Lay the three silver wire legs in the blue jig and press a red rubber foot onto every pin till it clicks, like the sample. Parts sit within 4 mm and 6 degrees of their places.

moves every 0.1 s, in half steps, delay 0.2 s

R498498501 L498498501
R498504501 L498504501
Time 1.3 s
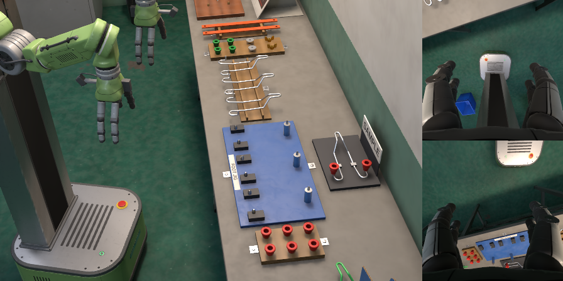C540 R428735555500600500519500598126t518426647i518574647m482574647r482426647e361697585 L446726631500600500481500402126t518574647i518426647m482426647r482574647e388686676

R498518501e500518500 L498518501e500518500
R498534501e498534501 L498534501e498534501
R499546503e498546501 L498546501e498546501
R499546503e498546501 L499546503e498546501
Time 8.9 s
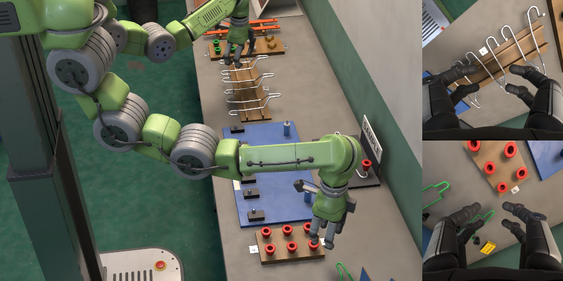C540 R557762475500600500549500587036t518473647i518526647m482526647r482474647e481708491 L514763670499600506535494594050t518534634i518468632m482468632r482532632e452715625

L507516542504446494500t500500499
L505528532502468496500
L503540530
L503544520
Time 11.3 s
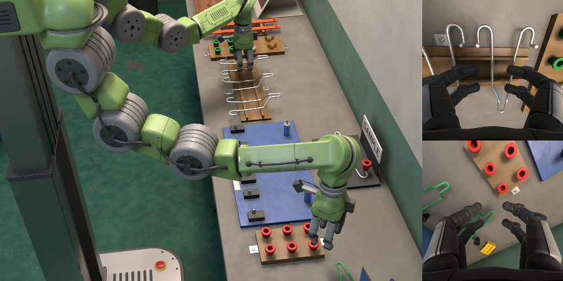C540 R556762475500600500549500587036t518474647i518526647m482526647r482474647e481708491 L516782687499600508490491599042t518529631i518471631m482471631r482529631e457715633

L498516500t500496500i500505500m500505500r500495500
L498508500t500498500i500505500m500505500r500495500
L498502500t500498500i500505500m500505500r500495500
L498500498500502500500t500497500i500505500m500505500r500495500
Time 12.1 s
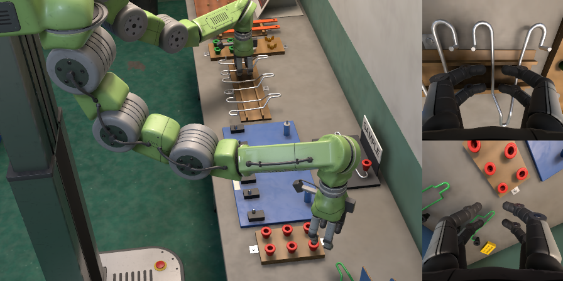C540 R556762475500600500549500587036t518474647i518526647m482526647r482474647e481708491 L516788688499600509491491599023t518521631i518482631m482482631r482518631e458716634

Lt500496500i500505500m500505500r500495500
Lt500496500i500505500m500505500r500495500
Lt500495500i500505500m500505500r500495500
Lt500495500i500505500m500505500r500495500
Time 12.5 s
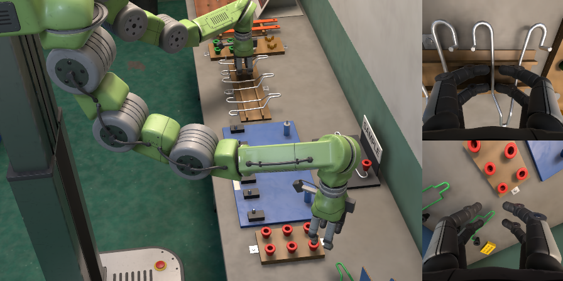C540 R556762475500600500549500587036t518474647i518526647m482526647r482474647e481708491 L516788688499600509491491599012t518516631i518488631m482488631r482512631e458716634

Lt500495500i500505500m500505500r500499500
Lt500495499i500500499m500500499
Lt500495499r500500499
Lt500497497i500506496m500507496r500492496
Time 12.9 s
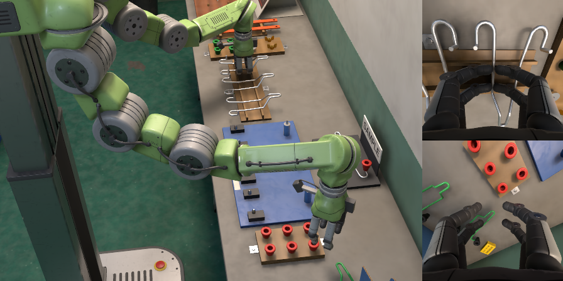C540 R556762475500600500549500587036t518474647i518526647m482526647r482474647e481708491 L516788688499600509491491599002t518510631i518493631m482492631r482509632e458716634

Li500508497
Li500509496
Lt500497498m500507497
L498498500t500496497i500508495m500508496r500492496
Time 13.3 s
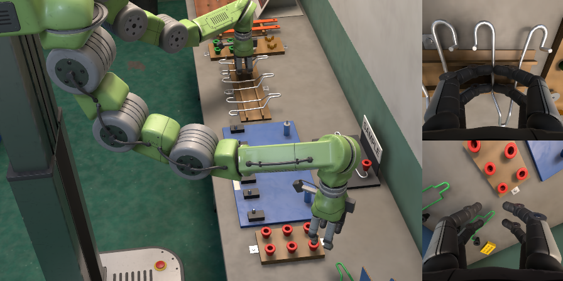C540 R556762475500600500549500587036t518474647i518526647m482526647r482474647e481708491 L516788688499600509491491599000t518509631i518493631m482492630r482508631e458716634

Lt500495497i500509495r500491495
Lt500494496i500510494m500509495
Li500511494m500510495r500490494
L498496498t500493496i500511493m500511494r500489494
Lt500493495i500512492r500488493
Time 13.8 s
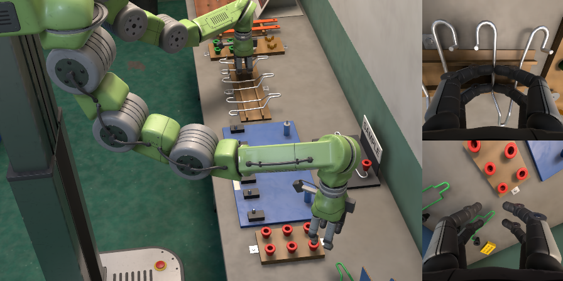C540 R556762475500600500549500587036t518474647i518526647m482526647r482474647e481708491 L516787688499600509491491599000t518509631i518493631m482493631r482508631e458716634

Lt500492495i500513491m500512493r500487492
L498496500
Lt500491494i500515490m500513492r500485491
Lm500514491r500485490
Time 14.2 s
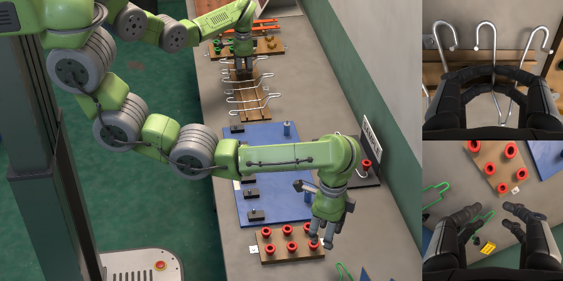C540 R556762475500600500549500587036t518474647i518526647m482526647r482474647e481708491 L516787688499600509491491599000t518509631i518493631m482493631r482508631e458716634

Li500516489r500484490
Lt500490493i500517488m500515490r500483489
Lt500489492m500516489r500482488
Li500518487m500517489
Lt500488492i500519486m500518488r500481487
hold
L498496498t500487491i500520485m500519487r500480486
Lt500487490i500521484m500519486r500479485
Lt500486490i500522483m500520485r500478484
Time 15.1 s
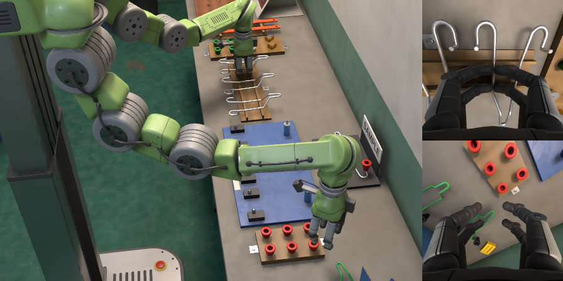C540 R556762475500600500549500587036t518474647i518526647m482526647r482474647e481708491 L516787688499600509491491599000t518509631i518493631m482493631r482508631e458716634

L498494498
L498474498t500485489i500523482m500521484r500477483
L498454492
L501440468t500485488i500524480m500523482r500476481
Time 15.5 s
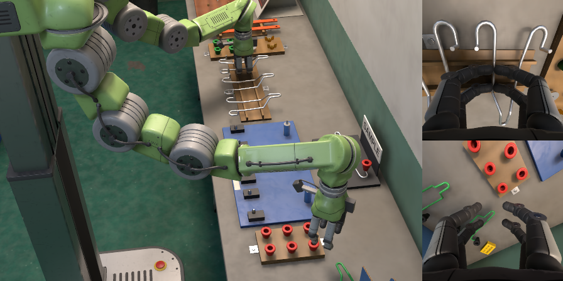C540 R556762475500600500549500587036t518474647i518526647m482526647r482474647e481708491 L516787688499600508491491599000t518509631i518493631m482493631r482508631e457716634

L504440438
L507456414t500484487i500525479m500524481r500475480
L509478400500500500500i500526478r500474479
L509492396t500483486m500525480
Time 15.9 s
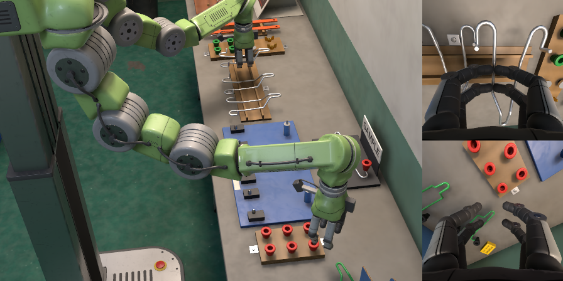C540 R556762475500600500549500587036t518474647i518526647m482526647r482474647e481708491 L517774679499600509491491599000t518509631i518493631m482493631r482508631e454718626

L509498396i500527476m500526479r500473478
L509500396500500502500
L509500396t501482486i500528475m500527478r500472477
L509498398500500500500
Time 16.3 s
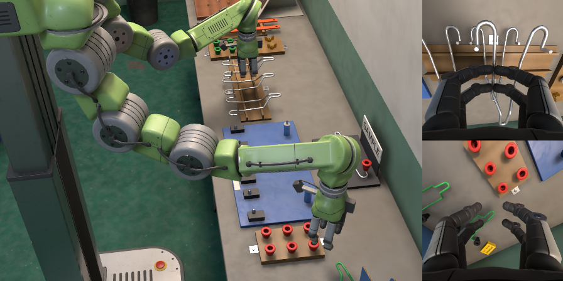C540 R556762475500600500549500587036t518474647i518526647m482526647r482474647e481708491 L519773659500600509491491599000t518509631i518493631m482493631r482508631e451721618

L507500398t500481484i500529473m500528476r500471475
L507500398
L509498398t499480483i500530472m500529474r500470473
L509498398500500500500
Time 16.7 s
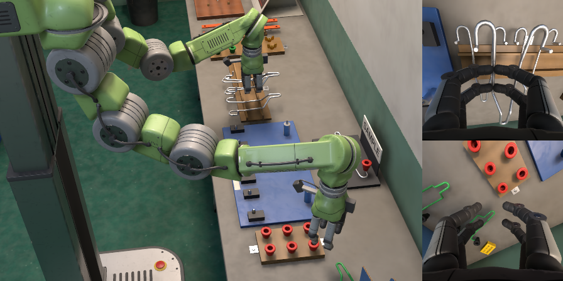C540 R556762475500600500549500587036t518474647i518526647m482526647r482474647e481708491 L521773636499599511491489599000t519509631i518493631m482493631r482508631e448723609

L507500398t501479483i500531471m500530473r500469472
L509498400
L509498400
L507498398500500500500
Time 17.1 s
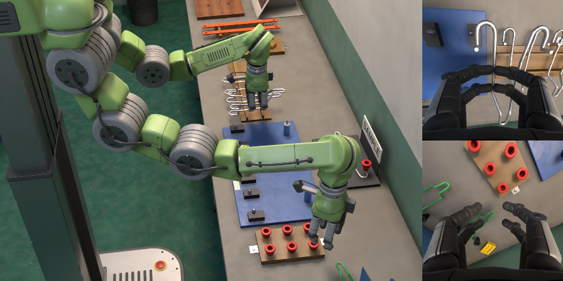C540 R556762475500600500549500587036t518474647i518526647m482526647r482474647e481708491 L524773610499599511491489599000t518508631i518493631m482493631r482508631e449724600

L509498398
L509498400
L507498400
L507498402
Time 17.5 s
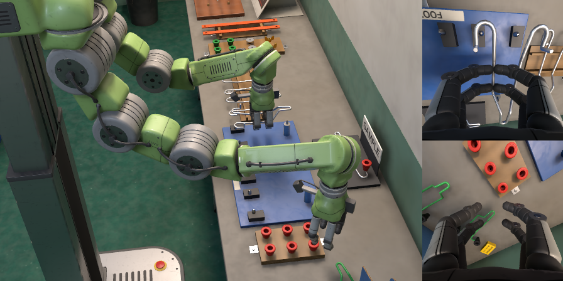C540 R556762475500600500549500587036t518474647i518526647m482526647r482474647e481708491 L526773591499599512490488599000t520508631i518493631m482494631r482508631e451723595

L507500406500500500500
L505502418
L504506434
L503518454
